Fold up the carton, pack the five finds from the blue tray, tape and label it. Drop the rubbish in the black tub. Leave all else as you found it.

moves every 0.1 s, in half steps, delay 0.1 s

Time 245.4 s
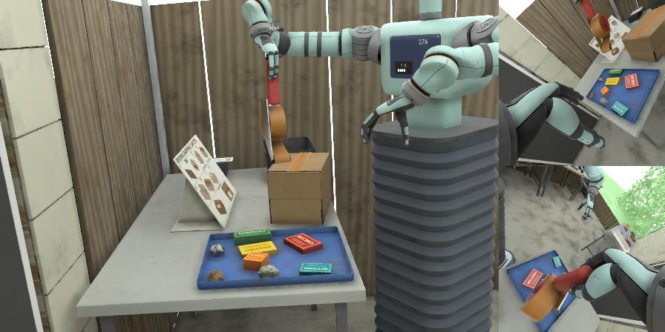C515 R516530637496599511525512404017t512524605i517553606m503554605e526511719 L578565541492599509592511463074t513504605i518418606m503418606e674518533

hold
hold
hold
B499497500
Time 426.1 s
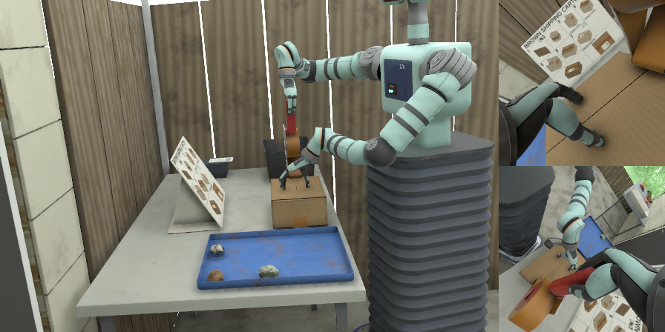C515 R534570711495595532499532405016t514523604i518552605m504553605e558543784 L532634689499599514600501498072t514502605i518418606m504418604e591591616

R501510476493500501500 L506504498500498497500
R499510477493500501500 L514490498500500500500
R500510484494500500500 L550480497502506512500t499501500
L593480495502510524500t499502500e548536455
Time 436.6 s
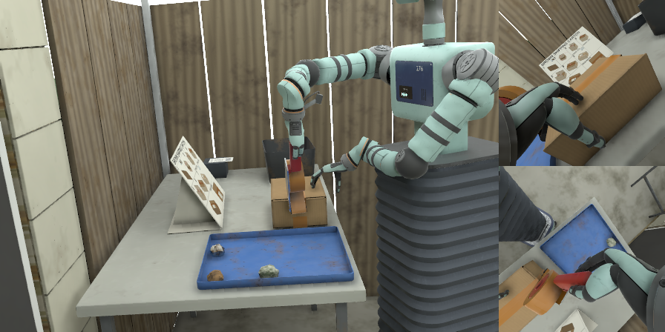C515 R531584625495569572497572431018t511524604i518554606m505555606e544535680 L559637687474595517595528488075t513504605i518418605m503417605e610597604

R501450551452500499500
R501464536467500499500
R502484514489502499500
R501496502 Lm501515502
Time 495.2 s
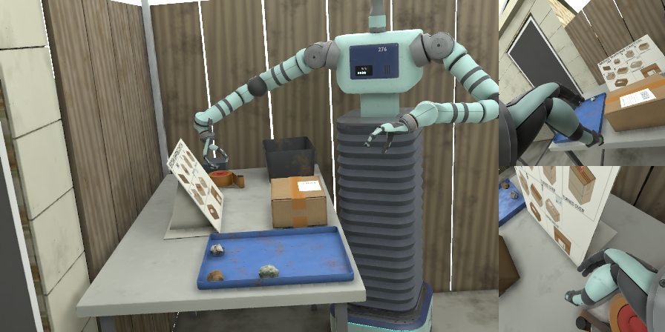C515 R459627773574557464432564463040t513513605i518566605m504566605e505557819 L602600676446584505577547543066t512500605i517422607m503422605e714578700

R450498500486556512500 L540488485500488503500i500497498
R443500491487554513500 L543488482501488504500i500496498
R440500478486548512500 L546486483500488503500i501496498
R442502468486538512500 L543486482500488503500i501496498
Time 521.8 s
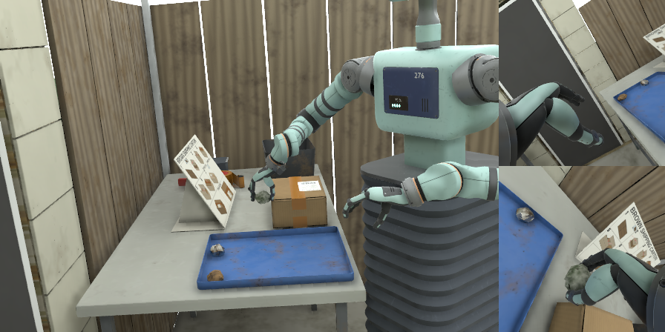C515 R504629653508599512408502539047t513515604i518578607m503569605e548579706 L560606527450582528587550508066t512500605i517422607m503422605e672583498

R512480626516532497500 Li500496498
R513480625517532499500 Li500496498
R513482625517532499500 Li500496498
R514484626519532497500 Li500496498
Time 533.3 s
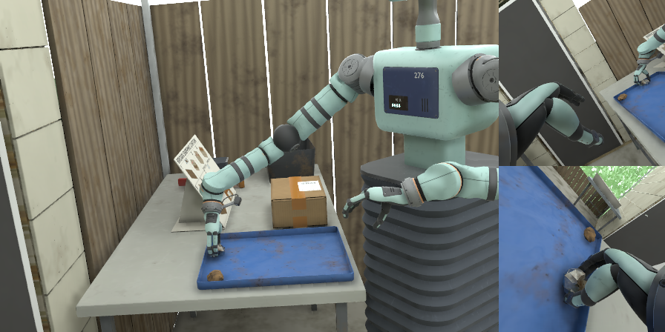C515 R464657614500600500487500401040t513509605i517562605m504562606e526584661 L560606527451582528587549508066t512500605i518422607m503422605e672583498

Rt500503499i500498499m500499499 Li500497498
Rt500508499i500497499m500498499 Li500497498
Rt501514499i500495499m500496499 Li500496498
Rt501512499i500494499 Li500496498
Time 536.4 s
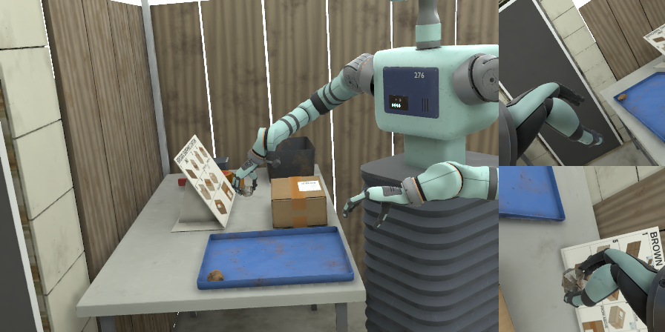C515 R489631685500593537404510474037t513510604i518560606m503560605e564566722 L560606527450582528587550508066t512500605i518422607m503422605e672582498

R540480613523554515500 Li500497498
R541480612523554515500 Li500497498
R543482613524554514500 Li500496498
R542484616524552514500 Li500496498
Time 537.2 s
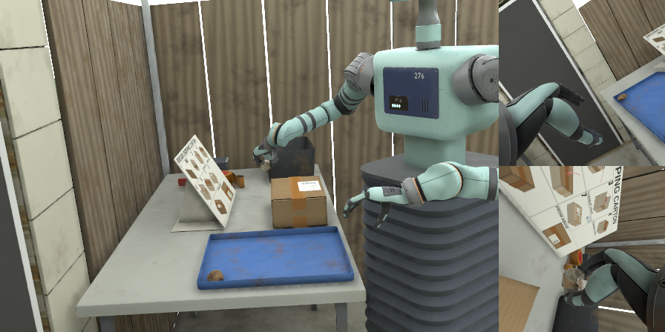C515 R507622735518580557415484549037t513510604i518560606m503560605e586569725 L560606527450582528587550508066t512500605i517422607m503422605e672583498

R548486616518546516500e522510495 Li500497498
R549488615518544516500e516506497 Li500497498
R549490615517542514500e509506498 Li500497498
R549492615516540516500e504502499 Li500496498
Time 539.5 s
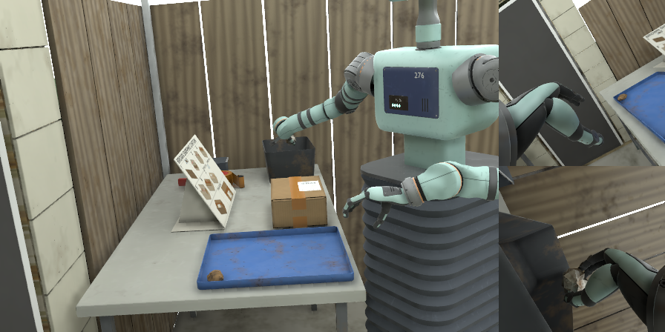C515 R537614804537574556483446583037t513510605i518560606m503560605e586567726 L560606527450582528587550508066t512500605i517422607m503422605e672583498

Rt500499500i500501500m500501500 Li500497498
Rt500499500i500502500m500502500 Li500497498
Rt500499500i500503500m500503500 Li500496498
Rt500498500i500503500m500503500 Li501496498
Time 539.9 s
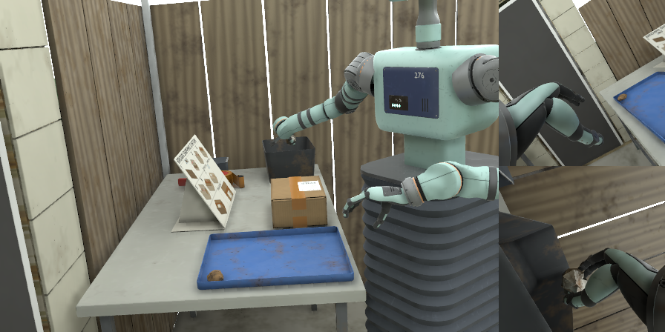C515 R537614804537574556483446583041t513508605i518562606m503561606e586567726 L560606527450582528587550508066t512500605i517422607m503422605e672583498

Rt500494500i500510500m500510500 Li501496498
Rt500489500i500514500m500515500 Li501496498
Rt500488500i500515500m500516500 Li500496498
Rt500493500 Li500497498
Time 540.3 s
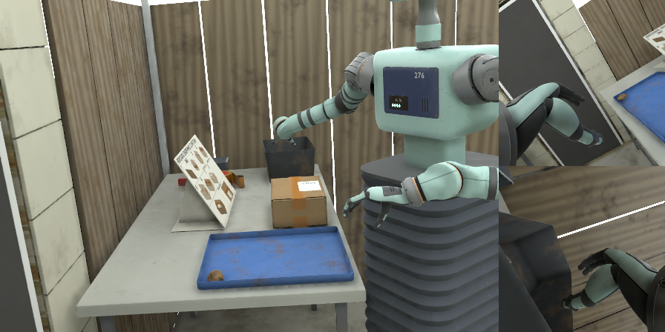C515 R537614804537574556483446583060t513500605i518573606m503573606e586567726 L560606527450582528587550508066t512500605i518422607m503422605e672583498

Rt500499499 Li500497498
Rt500502500 Li500497498
Rt500502500 Li500496498
Li500496498
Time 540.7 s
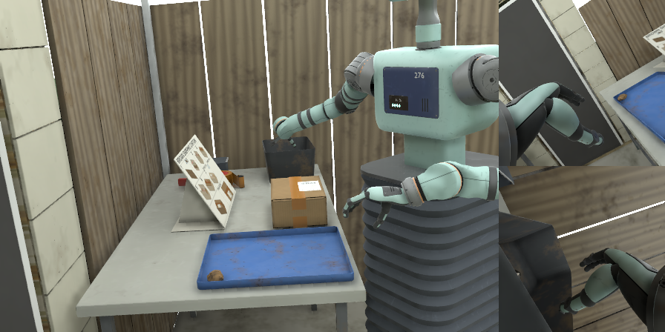C515 R537614804537574556483446583070t513497605i518580606m503580606e586567726 L560606527450582528587550508066t512500605i518422607m503422605e672583498

Li500496498
Li500496498
Li500496498
Li500497498
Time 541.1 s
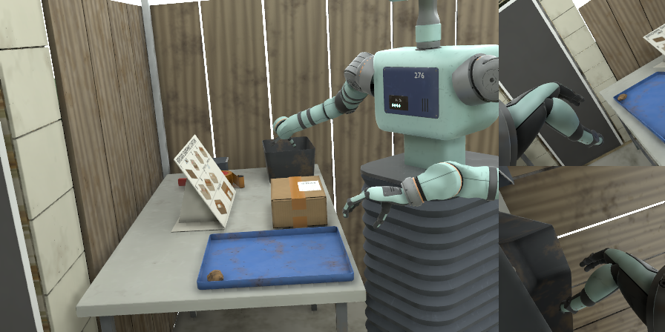C515 R537614804537574556483446583070t513498605i518580606m503580606e586567726 L560606527450582528587550508066t512500605i517422607m503422605e672583498

Li500497498
Li501497498
R497500487497496500500 Li501496498
R489500459495486497500 Li501496498
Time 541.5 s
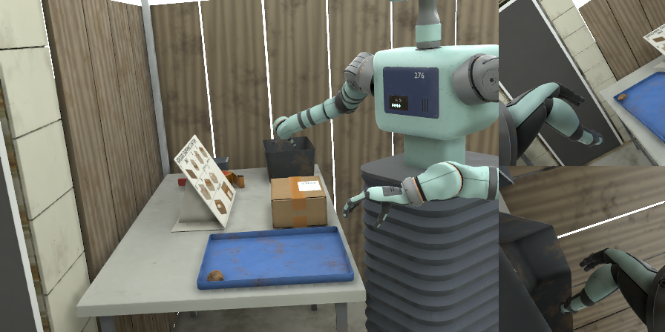C515 R537614802537575556482447583070t513498605i518580606m503580606e587567726 L560606527450582528587550508066t512500605i518422607m503422605e672583498

R481502430491478495500 Li500496498
R476504406489470493500 Li500496498
R471506391486464493500e545490501 Li500496498
R468508384485462492500e534486503 Li500497498
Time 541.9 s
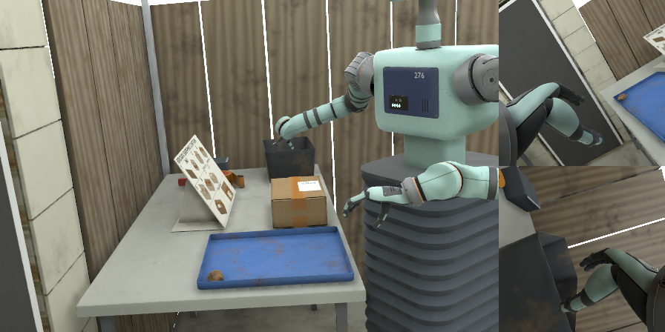C515 R532615786529577557465453581070t513498605i518580606m503580606e595567726 L560606527450582528587550508066t512500605i518422607m503422605e672583498

R465510380484462490500e524490501 Li500497498
R464512379482462491500e514494501 Li500497498
R464512379482460491500e504494502 Li500496498
R464514379484460490500e497496503 Li500496498
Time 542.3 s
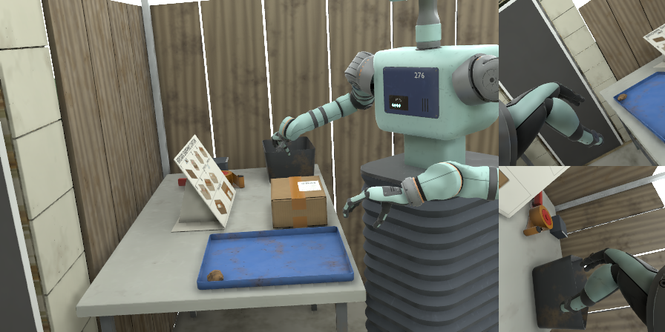C515 R524617760517582555439465571070t513498605i518580606m503580606e601565726 L560606527451582528587550508066t512500605i518422607m503422605e672583498

R465512380485462492500e487496503 Li500496498
R464514379484462493500e478500502 Li500496498
R462516380484462493500e470504502 Li500497498
R462516380485462492500e463510500 Li500497498
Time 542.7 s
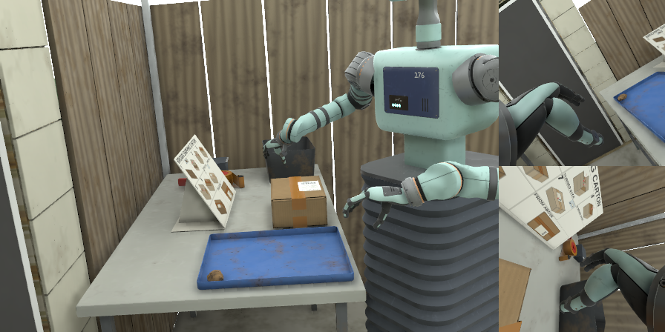C515 R514620730506587548417478551070t513498605i518580606m503580606e596565727 L560606527450582528587550508066t512500605i517422607m503422605e672583498

R462516380485462492500e456512498 Li501497498
R462516380484462493500e451514494 Li501496498
R464516379484462493500e444518489 Li501496498
R462518380486464493500e440520488 Li500496498
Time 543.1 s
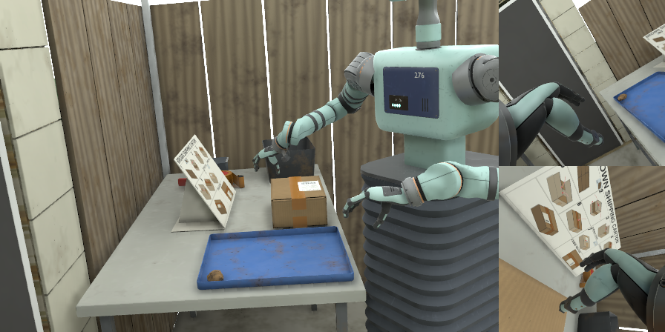C515 R507623707500591541406486530070t513498605i518580606m503580606e589568726 L560606527450582528587550508066t512500605i518422607m503422605e672583498

R462518380486464493500e435522481 Li500496498
R462518380486464493500e434524477 Li500496498
R464518382486464493500 Li500496498
R464518382486466493500 Li500497498
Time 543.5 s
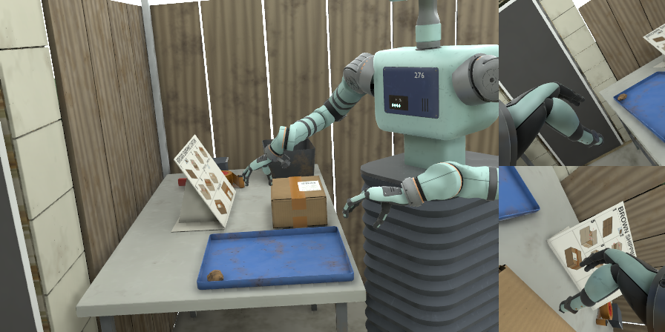C515 R498627680495595532400493505070t513498605i518580606m503580606e574573722 L560606527451582528587549508066t512500605i518422607m503422605e672583498

R462518380486466493500 Li500497498
R462518380486466493500 Li500497498
R462518380486468493500 Li500496498
R462518380486468493500 Li500496498
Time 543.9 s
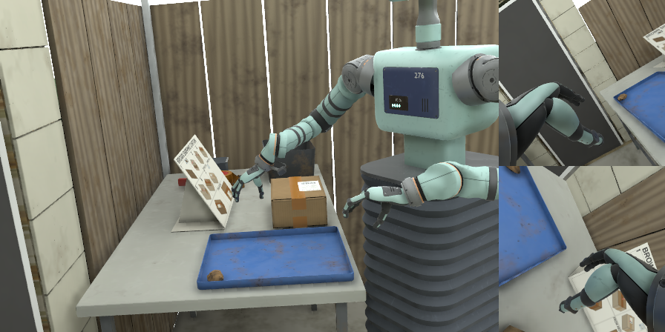C515 R490631654493597522402498480070t513498605i518580606m503580606e560581712 L560606527450582528587550508066t512500605i517422607m503422605e672583498

R464518379488468495500 Li500496498
R465518380488470495500 Li500496498
R465516380489472493500 Li501497498
R465516380491472495500 Li501497498
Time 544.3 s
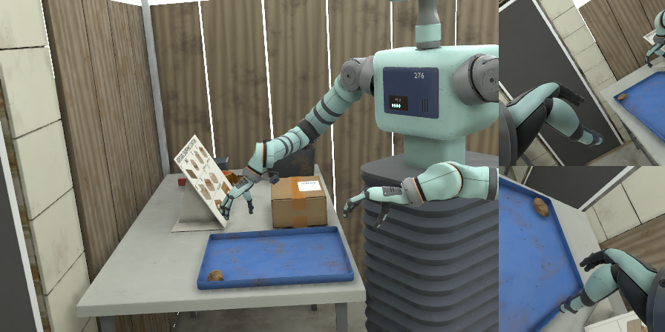C515 R482636627494599513409500458070t513498605i518580606m503580606e547587697 L560606527451582528587549508066t512500605i517422607m503422605e672583498

R464516379491472495500 Li501497498
R464516379491472495500 Li500496498
R464516379491474495500 Li500496498
R465514380492476496500 Li500496498
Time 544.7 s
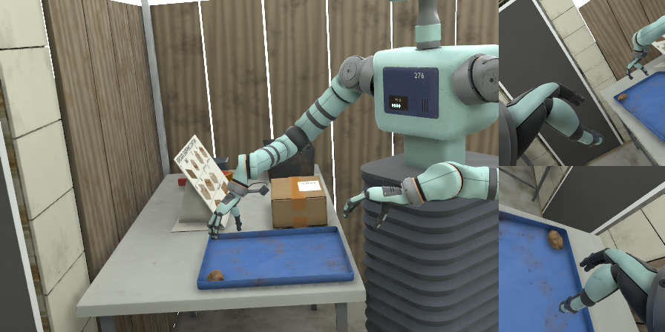C515 R474640601497600506420501440070t513498605i518580606m503580606e535589677 L560606527451582528587549508066t512500605i518422607m503422605e672583498

R469512385492478496500 Li500496498
R472510398493482498500 Li500496498
R478506424494486500500 Li500497498
R491502461 Li500497498
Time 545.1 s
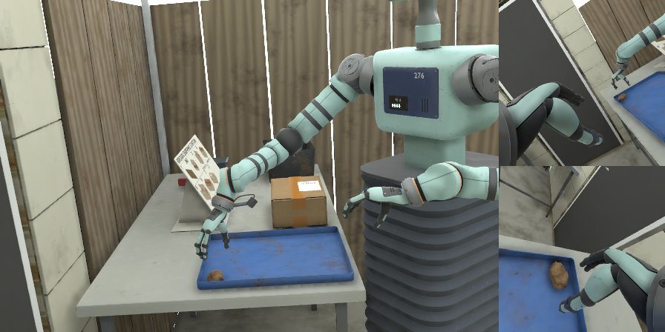C515 R467642577500600501430501429070t513498605i518580606m503580606e527586653 L560606527451582528587549508066t512500605i518422607m503422605e672583498

Li500497498
Li500496498
Li500496498
Li500496498
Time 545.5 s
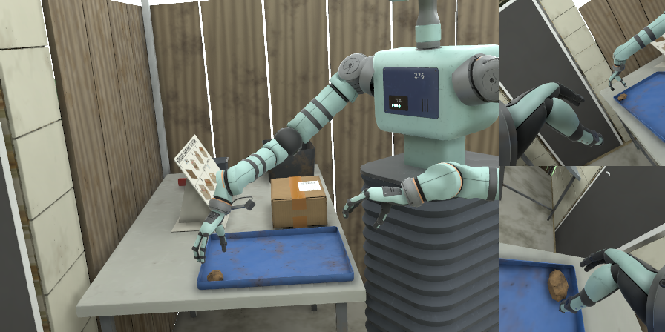C515 R466642574500600500431500428070t513498605i518580606m503580606e526585648 L560606527451582528587549508066t512500605i517422607m503422605e672583498

Li501496498
Li501496498
R500498503 Li500497498
Li500497498
Li500497498
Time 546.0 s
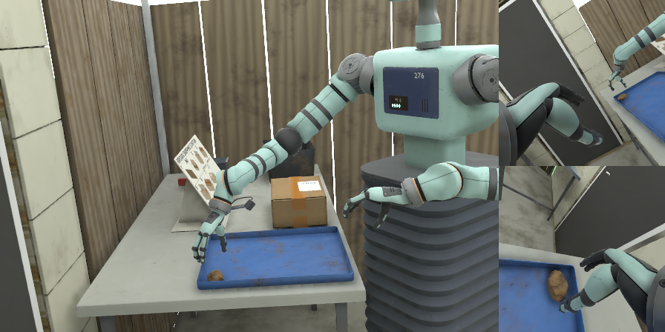C515 R466642574500600500431500428070t513498605i518580606m503580606e526585648 L560606527451582528587549508066t512500605i518422607m503422605e672583498

Li500496498
R500502500t500499500i500501500m500501500 Li500496498
R507518496494518508500 Li500496498
R518538490484540518500 Li500496498
R516550492486534514500 Li501496498
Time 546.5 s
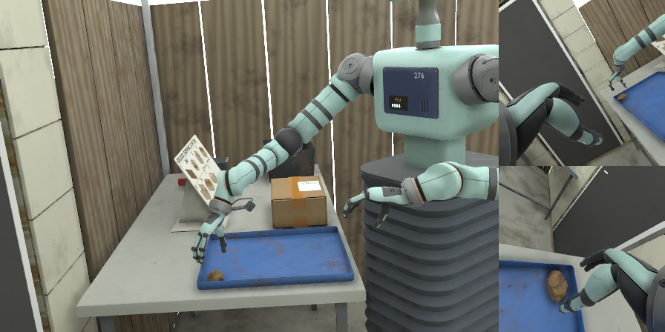C515 R466644574497600498427497432071t513497605i518581606m503581606e527586648 L560606527451582528587549508066t512500605i517422607m503422605e672583498

R507554496 Li501497498
R504552499 Li500497498
R502540499500500503500 Li500497498
R501522502 Li500496498
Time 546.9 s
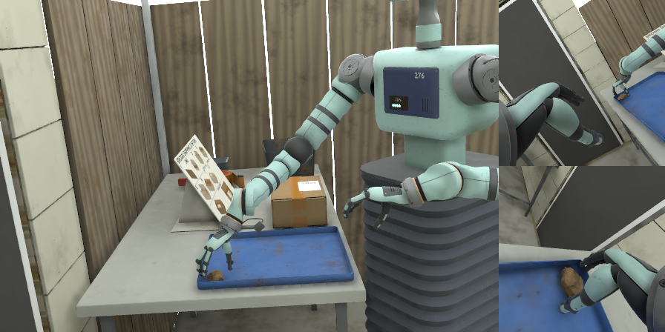C515 R468655572491599493418488443072t513497605i518581606m503581606e534592644 L560606527450582528587550508066t512500605i518422607m503422605e672583498

Li500496498
Li500496498
Li500496498
Rt500501500m500499500 Li500497498
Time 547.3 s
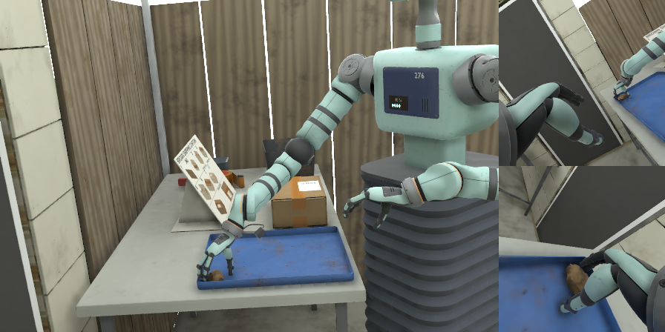C515 R468658572490599493418488444071t513497605i518581606m503581606e534592643 L560606527451582528587549508066t512500605i517422607m503422605e672583498

Rt500504500i500497500m500496500 Li501497498
Li501497498
Rt500504500i500497500m500496500 Li500496498
Rt500504500i500497500m500495500 Li500496498
Rt500504500i500497500 Li500496498
Rt500504500m500495500 Li500496498
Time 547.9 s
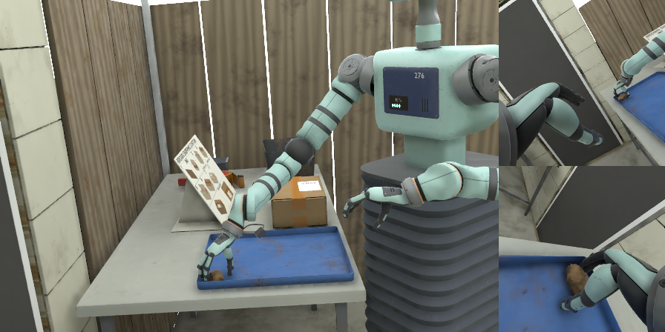C515 R468658572490599493418488444062t513501605i518577606m503575606e534592643 L560606527450582528587550508066t512500605i517422607m503422605e672583498

Rt500504500i500497500m500495500 Li500496498
Rt500504500i500497500m500495500 Li500496498
Rt500504500i500497500m500495500 Li500497498
Rt500504500i500497500m500495500 Li501497498
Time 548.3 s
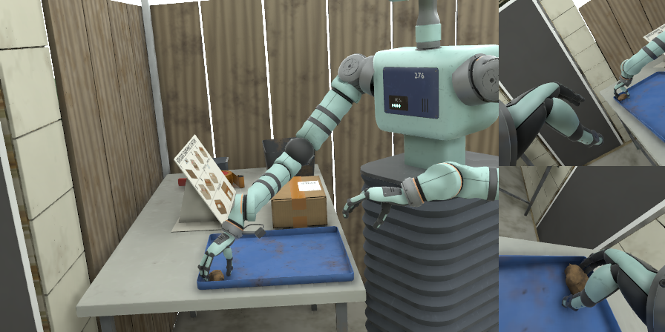C515 R468658572490599493418488444053t513506605i518573606m503569606e534592643 L560606527450582528587550508066t512500605i517422607m503422605e672583498

Rt500504500i500497500m500494500 Li501497498
Rt500504500i500497500m500494500 Li500496498
Rt500504500i500496500m500494500 Li500496498
Rt500504500m500499500 Li500496498
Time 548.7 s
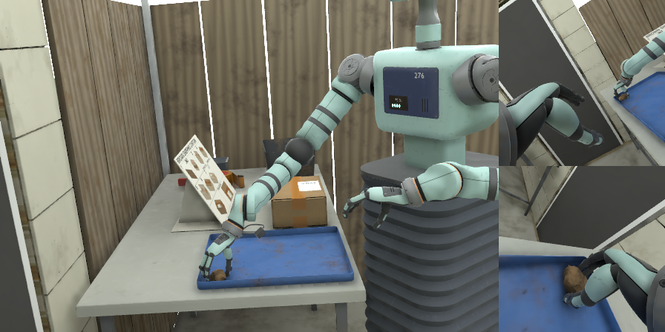C515 R468658572490599493418488444045t513509605i518570606m503563606e534592643 L560606527451582528587549508066t512500605i517422607m503422605e672583498

Rt500499500i500496500 Li500496498
Rt500499500i500495500m500500499 Li500497498
Ri500494500 Li500497498
Rt500501500i500499500 Li500497498
Rt500506500i500498500m500498500 Li500496498
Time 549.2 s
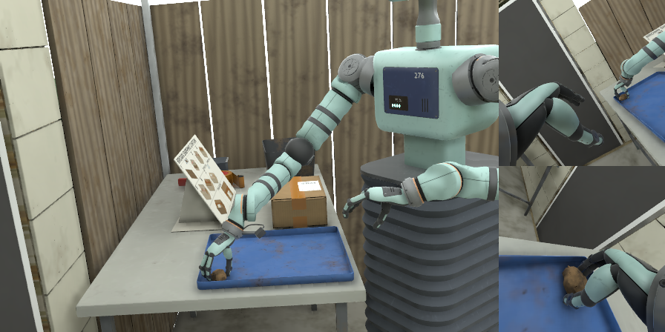C515 R468658572490599493418488444044t513508605i518565606m503563605e534592643 L560606527451582528587550508066t512500605i517422607m503422605e672583498

Rt501511499i500496499m500496499 Li501496498
Rt501513499i499494499 Li501496498
Rm500496499 Li501496498
Rt501512499i499492499m500494499 Li500496498
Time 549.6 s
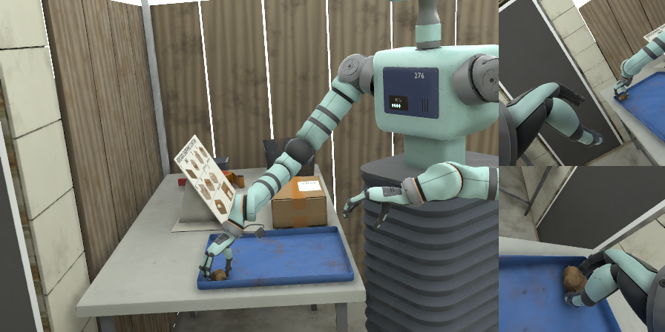C515 R468658572490599493418488444040t513510605i518565606m503562605e534592643 L560606527450582528587550508066t512500605i518422607m503422605e672583498

Li500497498
Li500497498
Li500497498
Li500496498
Li500496498
Li500496498
Li500496498
R501494502 Li500497498
R501482502 Li500497498
R500460500 Li500497498
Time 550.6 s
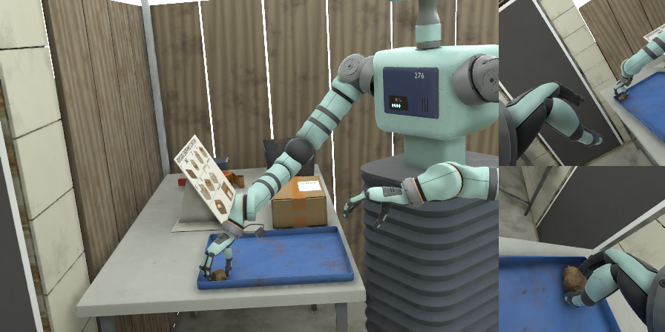C515 R468657572490599493418488444039t513511605i517563606m503561605e534592643 L560606527451582528587549508066t512500605i517422607m503422605e672583498

R500442503t499512498i500492499m500494499 Li501496498
R506450526501506502500e496502542 Li501496498
R514472554503512500500 Li501496498
R520482580504518502500 Li500496498
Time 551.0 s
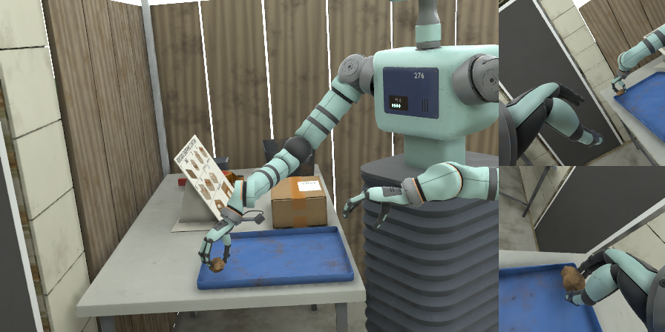C515 R469647574489599494417487445035t512513604i517562606m503560605e534593650 L560606527451582528587550508066t512500605i518422607m503422605e672583498

R524482597507524505500 Li500496498
R526480609509526505500 Li500496498
R530478613509528505500 Li500497498
R532478616509532505500 Li500497498
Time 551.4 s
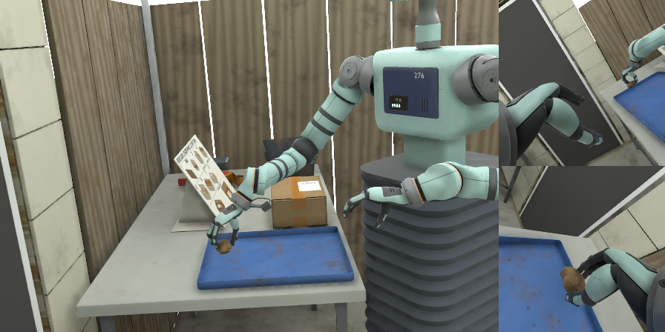C515 R473642595486599500410487459035t512512604i517561606m503559606e541597667 L560606527451582528587550508066t512500605i518422607m503422605e672583498

R529480619512534505500 Li500497498
R529480616512534505500e552508559 Li500496498
R529480616512534505500 Li500496498
R531480618512534505500 Li500496498
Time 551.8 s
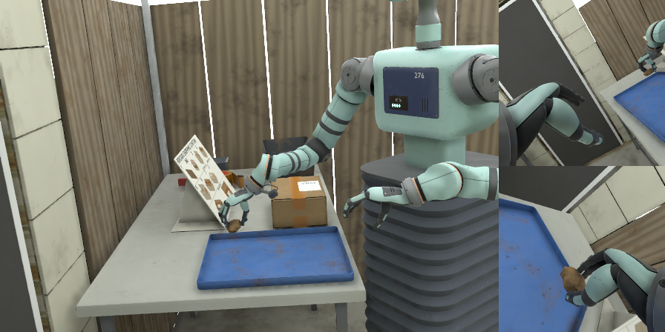C515 R481636624483598513402485484035t512513604i517561606m503559606e556601684 L560606527450582528587550508066t512500605i517422607m503422605e672583498

R531480618512534505500 Li500496498
R531482618514536507500 Li500497498
R532482616514538507500t502512498i500494498e557498533 Li501497498
R532482616514538507500e554494533 Li501497498
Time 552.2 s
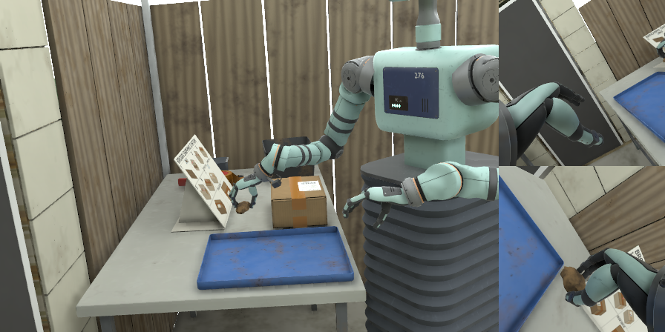C515 R487632647483596523402482505035t512513604i517561606m503559606e567601691 L560606527450582528587550508066t512500605i517422607m503422605e672583498

R529482616514536507500 Li500496498
R531484618514536507500 Li500496498
R532484616514538507500 Li500496498
R532484616514538507500e548490523 Li500496498
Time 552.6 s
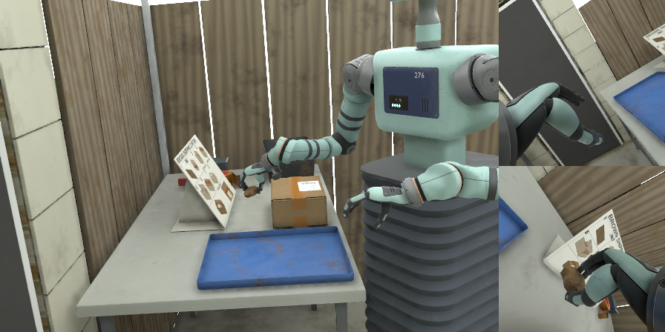C515 R495627676487592537409474532035t513513604i518562605m503559606e582599699 L560606527450582528587550508066t512500605i517422607m503422605e672583498

R534484618514536507500e542484525 Li500496498
R534484618512536508500e541486521 Li500497498
R534486618512536508500e537488516 Li500497498
R532488616511536507500e531486516 Li501497498
